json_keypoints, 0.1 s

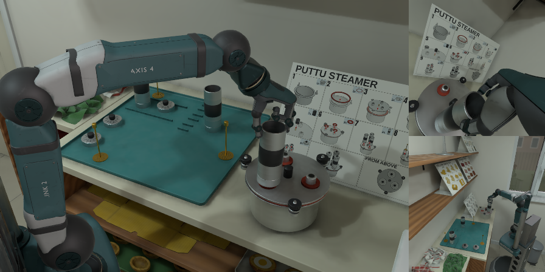R 532 -38 267, 0 2 -100, 99 -14 0, 33, tips 15 14 124, 15 79 125, 6 45 62. Base. Camera 60 -690 781, 35 75 -56, 90 -43 -2
{"arm": {"points": [532.2, -39.9, 386.8, 505.7, -34.3, 266.9, 558.2, -41.5, 266.7], "thumb": [15.0, 14.0, 124.0], "index": [14.9, 78.5, 125.1], "middle": [6.3, 45.3, 62.2]}, "base": [0.0, 0.0, 0.000]}

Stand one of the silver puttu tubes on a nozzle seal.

{"arm": {"points": [531.8, -39.0, 382.7, 513.0, -34.4, 262.8, 550.2, -39.4, 262.7], "thumb": [16.2, 27.6, 122.2], "index": [17.0, 64.9, 123.2]}}
